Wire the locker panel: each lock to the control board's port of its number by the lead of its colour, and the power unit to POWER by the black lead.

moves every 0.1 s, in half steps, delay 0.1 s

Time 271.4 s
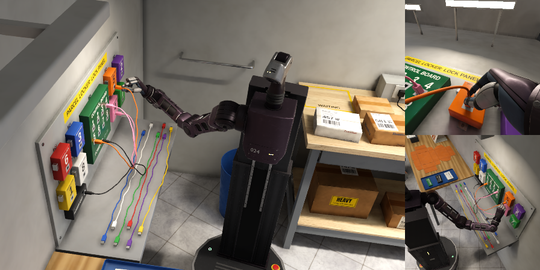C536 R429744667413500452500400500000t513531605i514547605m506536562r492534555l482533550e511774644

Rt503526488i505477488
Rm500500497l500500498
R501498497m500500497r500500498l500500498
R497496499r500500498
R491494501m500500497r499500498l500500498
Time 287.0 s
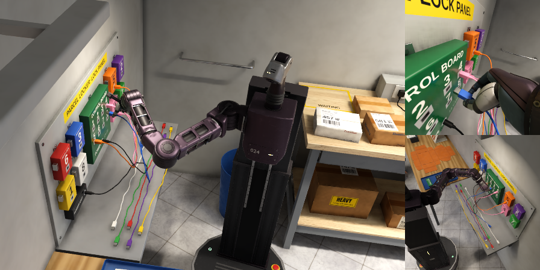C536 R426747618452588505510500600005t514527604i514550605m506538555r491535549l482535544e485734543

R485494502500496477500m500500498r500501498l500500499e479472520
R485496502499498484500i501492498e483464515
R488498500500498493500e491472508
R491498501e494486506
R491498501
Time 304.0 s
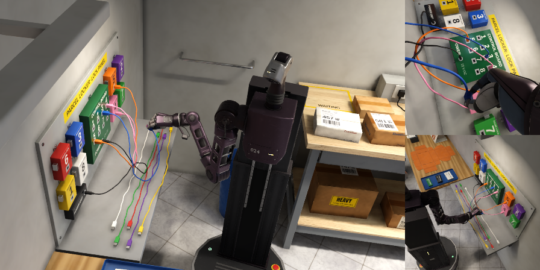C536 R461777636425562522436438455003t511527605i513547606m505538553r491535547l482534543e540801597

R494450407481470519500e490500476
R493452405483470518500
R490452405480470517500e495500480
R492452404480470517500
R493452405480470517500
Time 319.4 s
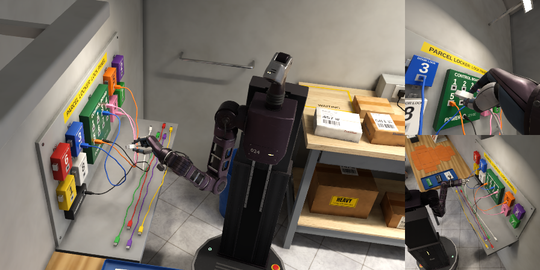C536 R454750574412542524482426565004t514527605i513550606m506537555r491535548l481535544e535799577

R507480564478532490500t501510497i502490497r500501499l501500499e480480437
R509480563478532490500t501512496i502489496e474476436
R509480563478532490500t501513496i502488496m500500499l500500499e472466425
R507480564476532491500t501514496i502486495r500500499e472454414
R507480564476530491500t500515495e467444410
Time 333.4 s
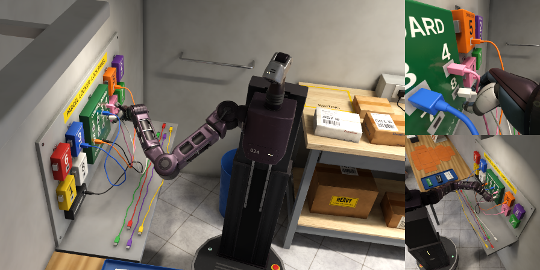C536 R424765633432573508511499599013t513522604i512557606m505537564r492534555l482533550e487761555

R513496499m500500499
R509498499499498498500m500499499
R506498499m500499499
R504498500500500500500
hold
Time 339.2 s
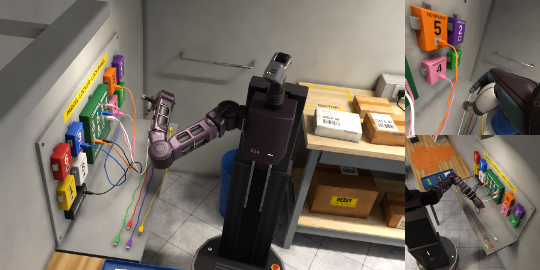C536 R459760644458590510501489599011t512522604i513556605m506536563r491534556l482533551e480745554

R530538548517482475500
R518534548520478478500
R511532548522476479500
R506530548523476481500
R506530548522476482500
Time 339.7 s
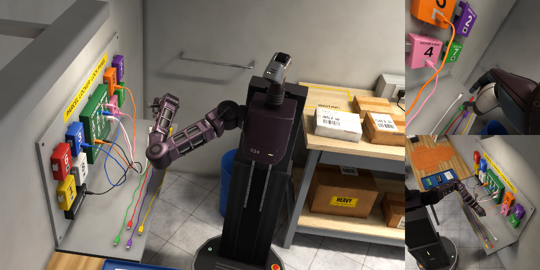C536 R464770657474594520478474594012t512522604i513556605m506536563r491534556l482533551e479756565

R506530548522474482500e512556546
R506530548523474481500
R505532546522476479500
R505532546521476480500
R505532546522474482500
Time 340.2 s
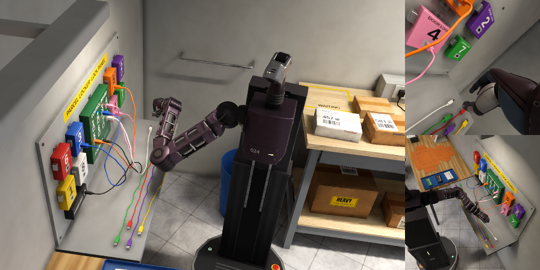C536 R465778670485593534452463580012t512522604i513556605m506536563r491534556l482533551e483770577

R507532545522474482500e538560549
R508532547523474481500e550566554
R505532546523476481500e554560553
R505532546522476482500e552550550
R504534545522474482500e552542550
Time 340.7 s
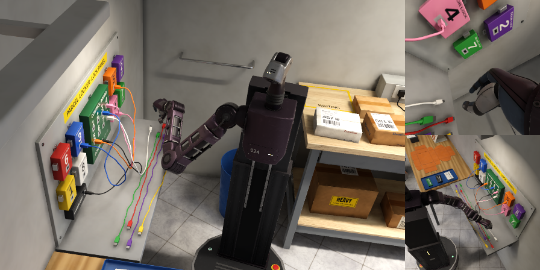C536 R467787683491587549430460558012t512522604i513556605m506536563r491534556l482533551e495785590

R501530539521474480500e553536547
R497528530520476478500e550530542
R491526520518476477500e543524535
R486526511517476478500e535518530
R480522505516476476500
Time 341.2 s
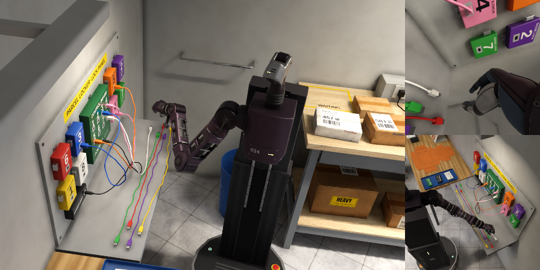C536 R465794692495579562412467534012t512522604i513556605m506536563r491534556l482533551e507792601

R478522502515476474500
R477522500515474474500
R477522500515474474500
R478524499515478474500
R481526500512480478500
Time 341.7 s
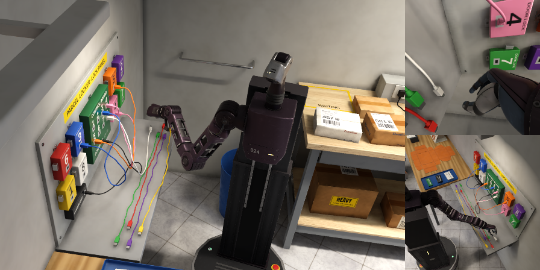C536 R459800693498571571401487511012t512522604i513556605m506536563r491534556l482533551e514794608

R483530499510482482500
R487534498508486486500
R494534499505492492500
R498528497e502502496
R501520497
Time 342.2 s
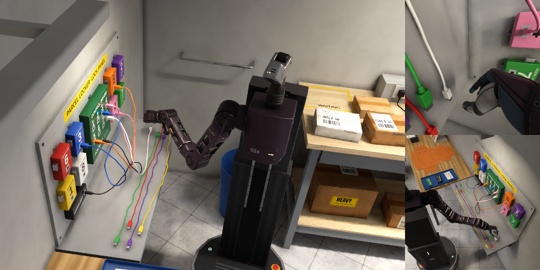C536 R457809693498567574400497500012t512522604i513556605m506536563r491534556l482533551e517795610

R501510497500500500500
hold
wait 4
R500498496
hold
hold
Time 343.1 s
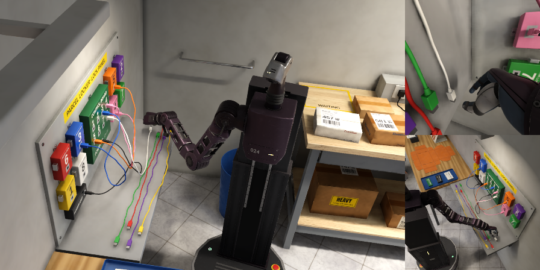C536 R456810693498567574400497500012t512522604i513556605m506536563r491534556l482533551e517795610

hold
R502508499
R502518503499500498500
R501530506498498497500
R500536507496498498500
R500536504
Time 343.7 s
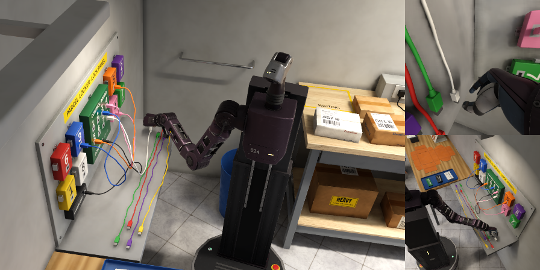C536 R456815694499568574400499499012t512522604i513556605m506536563r491534556l482533551e518795611

R501530502
R500522500
R499514498
R501506497
hold
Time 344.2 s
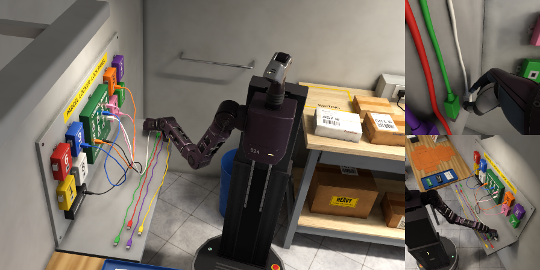C536 R456821695499568573400499499012t512522604i513556605m506536563r491534556l482533551e519795612

hold
Rt500505500i500495500
hold
Rt500505500i500494500
Rt500505500i501494500
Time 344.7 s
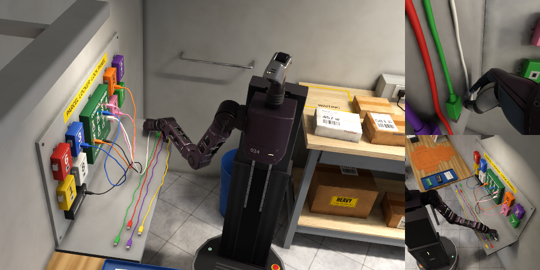C536 R456822695498568573400499499005t512527604i513552606m506536563r491534556l482533551e519795612

Rt500504500i501494500
Rt501502499i501496499
Rt501507498i501492497m500500498r500500498l501500498
Rt501511496i501489495m500500497
Ri502490496r500500497l501500498
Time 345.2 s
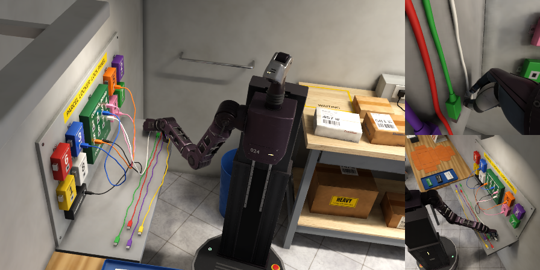C536 R456822695498568573400499499002t513527605i513549605m506536561r492534554l482533549e519795612

R502490499t501512496i502490496m500500497l501500498
R502480499m500500497r500500498
R502464499r500500498l500500498e488496500
R503452498498498501500t501511497m500500497r500500498l500500498e490496504
R510444501494492506500e510498520
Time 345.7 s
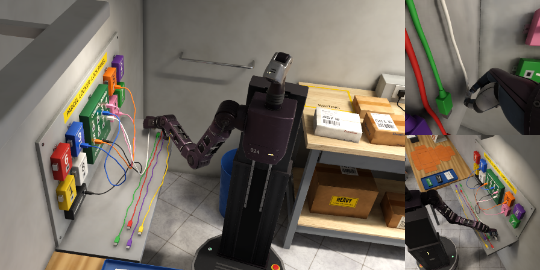C536 R456815695498569573400498499002t513528604i514549605m506537557r492533551l482533546e518795612

R518442503493488511500m500500497r500500498l500500498e541500543
R526446507489482516500e566498560
R530452507485478521500e572492566
R534454509482476523500m500501498r500501498l500501499
R533456508482474523500
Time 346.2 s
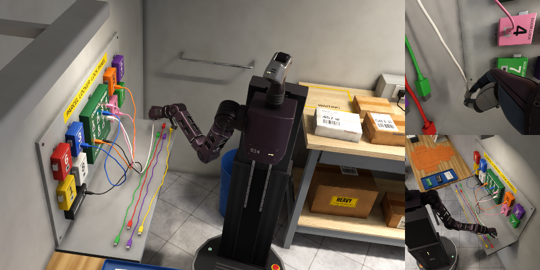C536 R462802697476574562403482484002t513528604i514549605m506537554r492534549l482533544e532794626

R532458502483472525500
R527460490482472523500
R519462467482472521500e542488526
R510466444481470519500e544492515
R501472419480468517500e548496505
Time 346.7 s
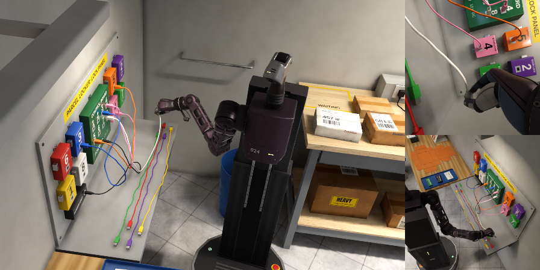C536 R466792691449576541415461466002t513528604i514549605m506538553r492534548l482534544e544791633

R495476402479468515500e525506487
R492476392478468514500e505516471
R491476390479468515500e486520462
R491478390479468515500e485520460
R491478390480468513500
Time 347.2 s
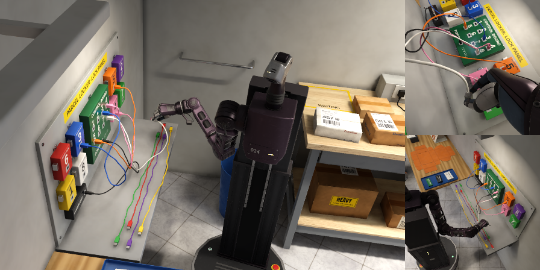C536 R464786664432572510433443453002t512528604i514549605m506538553r492534548l482534544e546794626

R489478391480468513500
R488478390478466514500e485516465
R489478391478468514500t502511497i501489497r500501499l500501499e488514465
R489476391481468514500e499508475
R489478391481468514500e507506481
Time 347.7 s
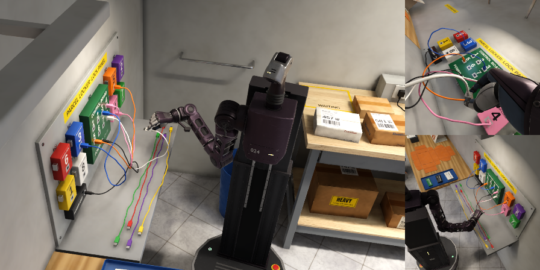C536 R461780636425563478454427449002t512528605i513549606m506538552r492535547l482535543e545797618

R490478393479468515500e504504483
R489478391480468513500e492508476
R489478391480466513500e488506477
R488478390481466514500e489504483
R487478392481468514500e492502495
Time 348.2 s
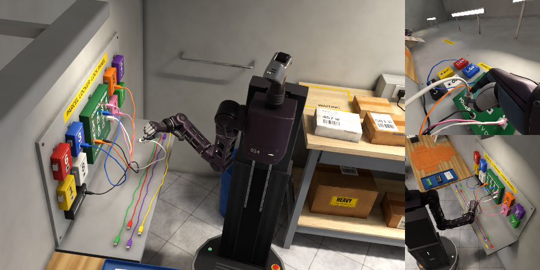C536 R458774607430547446479414453002t512528605i513549606m506538552r492535547l482535543e544799613

R489480391478468514500e489500502
R488482394480470513500e477504486
R483486397480474513500e465508458
R475492403480482513500e459510438
R466504411479494511500
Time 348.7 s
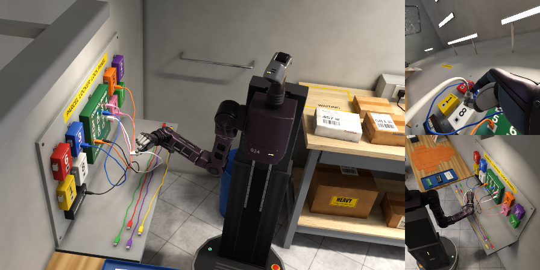C536 R453770580441527424499405468002t512528605i513549606m506538552r492535547l482535543e537800606

R456514421476508508500
R446526432474518504500
R439534439476526503500
R436536446478528502500
R436534450479528501500
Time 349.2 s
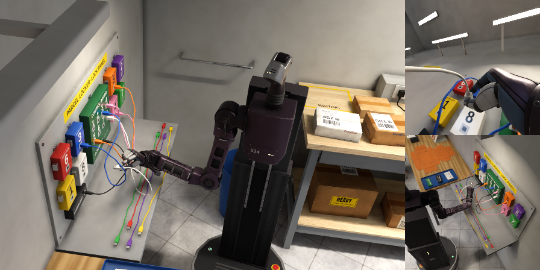C536 R438776563429507430501401489002t512528605i513549606m506538552r492535547l482535543e531800582

R440528460482522502500
R443518472487516501500
R447510486493510500500t503512496r499501500
R451504497497506499500
R464500503
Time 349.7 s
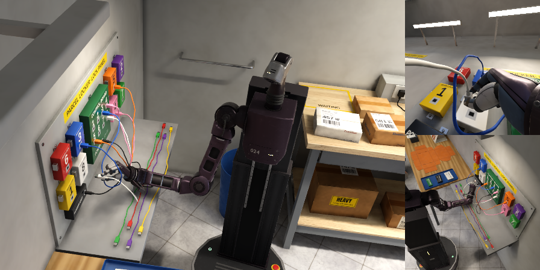C536 R423780557420500440501400500002t513528604i513549606m506538552r491536547l482535543e520795572

R476498503
R488498503
R496498500
hold
hold
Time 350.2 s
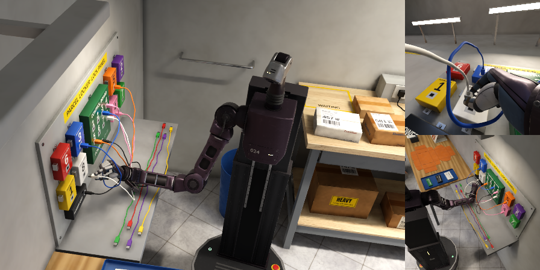C536 R419780557420500440500400499002t514529604i513549606m506538552r491536547l482535543e516793573

Rt501511497
hold
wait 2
R503500501
R504500502
hold
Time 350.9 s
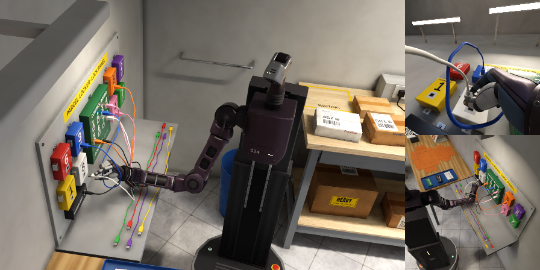C536 R419780557420500440500400499002t513529605i513549606m506538552r491536547l482535543e516794573

hold
hold
R496498500497498502500
R489498502493496504500
R483498503492496505500
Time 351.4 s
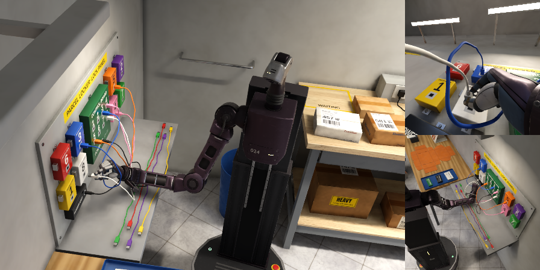C536 R418780558421498439502400502002t513529605i513549606m506538552r491536547l482535543e514793574

R480498503493496504500
R482498502
R485498502t500512496i502487495
R491500501
R494500501
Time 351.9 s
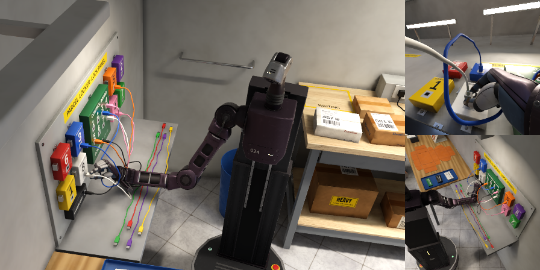C536 R414780558422494438504400505002t513528605i513549606m506538552r491536547l482535543e508791575

hold
hold
hold
hold
hold
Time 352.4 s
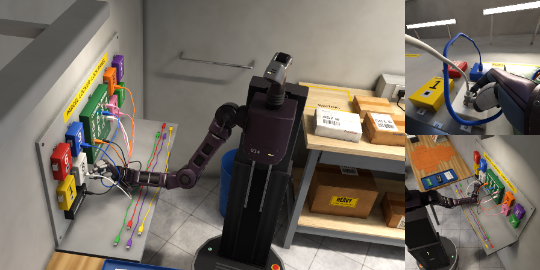C536 R413780558422494438504400505002t513528605i513549606m506538552r491536547l482535543e507790576

R497498499t501516495i503484494m500500501
R496498500t503527487i506473486m500500502r500500501l501500501
R493500500t505538477i508463475m500500501
R488500500t505538477i508463474
R486500500m500500499r500500499
R479502501l500500499
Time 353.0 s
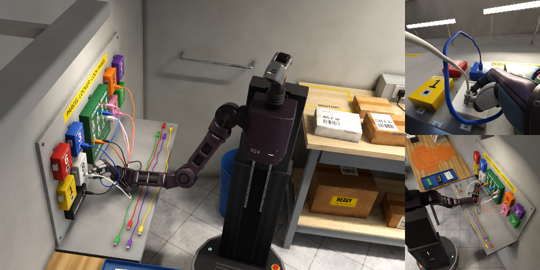C536 R412780558422494437504400505000t514531604i514549606m506538554r491536548l482535544e506789576

R474504500
R469506500
R472506501
R474504500
R476504499
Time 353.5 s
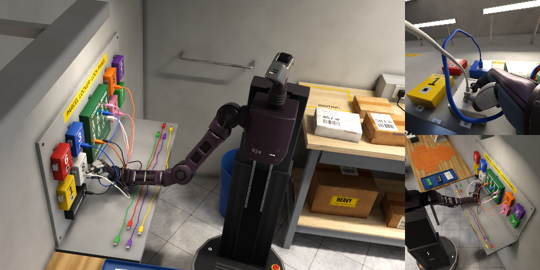C536 R410781559423493437504400505000t518533603i514551606m506538553r491536547l482535543e501787578

hold
hold
hold
R486502500499502498500t500532480r500501500
R494500501t499524488i506468483m500500502r500500501l500500501
R509500506t496505498i502487495m500500504r500498505l501499504
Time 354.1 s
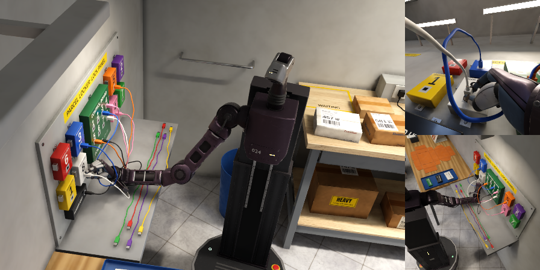C536 R410781559422493437505400505000t518533603i513552606m506537553r491536547l482535543e502788578

R526502515t494491502i499503499m500498507r500499504l501497505
R543502527t495489501i499505499m499499507r500499506l501498505
R557502535t496489501i499505499
R561500537t499494500r500499503l500500502
R557502538t500499500i500501500m500500501
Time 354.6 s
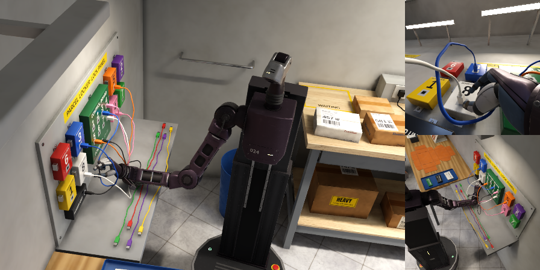C536 R419781566422494438504400505013t512521604i513557605m505536562r491534555l482532549e513794578

R554502537m500500501r500500501
R554502530
R559502520
R563502510
R564500500
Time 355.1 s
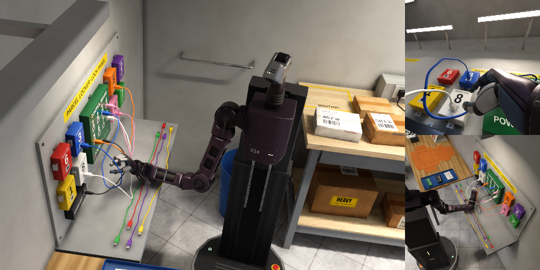C536 R434782573422494438503400505012t512522604i513557605m505536562r492534555l482532550e527798579

R565498495
R561498492
R552500493
R536500494
R524500497
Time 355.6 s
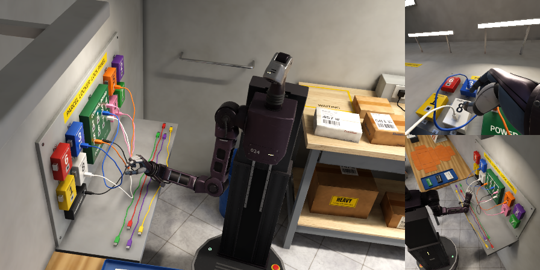C536 R448782571422494438504400505012t512522604i513557605m505536562r492534555l482532550e540799576

hold
hold
hold
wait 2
R504498495502496499500
R506496491503492498500
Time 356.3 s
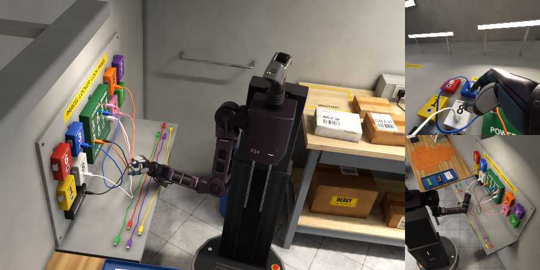C536 R449782571422494438504400505012t512522604i513557605m505536562r492534555l482532550e541799576

R508492486506484499500
R510488482510476496500
R511484476511468495500e495508553
R514482473513464494500e496510573
R515482472513464494500e490506586
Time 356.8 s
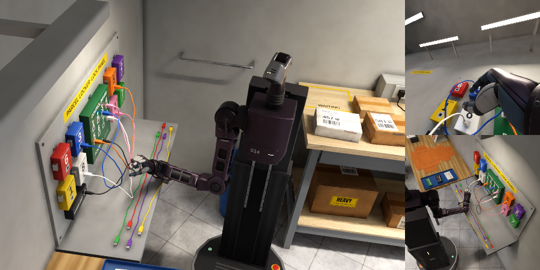C536 R451780566436501423500400498012t512522604i513557605m505536562r492534555l482532550e540801586

R516484469513464494500e482502577
R515484467514464492500e476498560
R514488465515468490500e473496555
R511494460515474486500e480494555
R510502456515482479500
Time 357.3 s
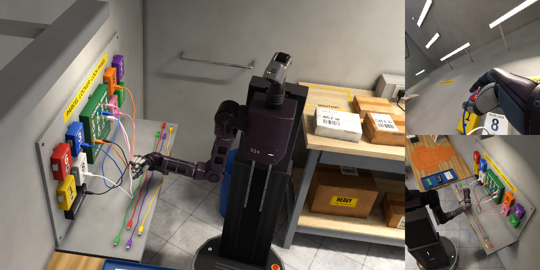C536 R455777558463516409495401485012t512522604i513557605m505536562r492534555l482532550e535800603

R509508450516490473500
R506512445520496471500
R505516443520498468500
R505518443521500466500
R505518443521502466500e477490531
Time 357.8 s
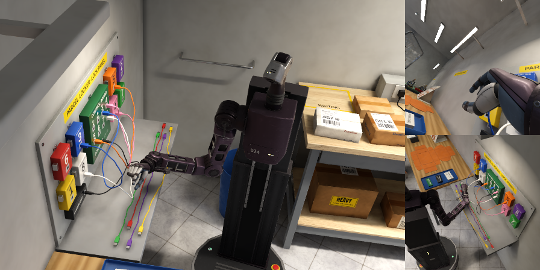C536 R457781544477538411472409469012t512522604i513557605m505536562r492534555l482532550e533799608

R503518441522502467500e462482545
R503520441522500467500e453482534
R503520441521500466500e454490502
R503518441521500466500e461498472
R502518440521502466500
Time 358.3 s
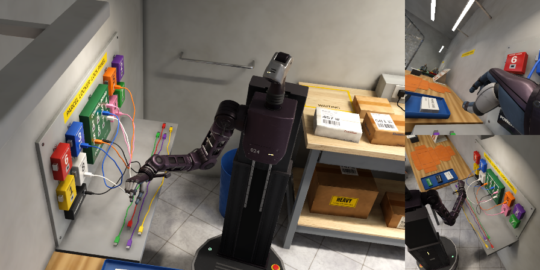C536 R458787529492560420447429453012t512522604i513557605m505536562r492534555l482532550e523797612

R501520441521502466500
R502520442521502466500
R499520449521504466500
R497520457519508470500
R495520473515514474500
